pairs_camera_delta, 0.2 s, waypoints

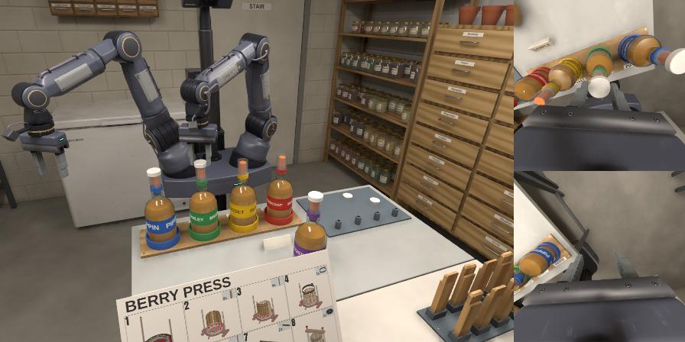R -602 2 929, -2 90 44, -99 -9 14, 60. L -182 -32 1014, -1 90 44, -100 -4 5, 41. Base. Camera 1447, 2 -90 -43

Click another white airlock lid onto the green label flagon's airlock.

R: position x=+0 y=+0 z=+0 rotation rx=+0.0 ry=+0.0 rz=+0.1 | L: position x=+0 y=+3 z=+2 grip=-7 | base forward=+0 left=+0 turn_left=+0.0
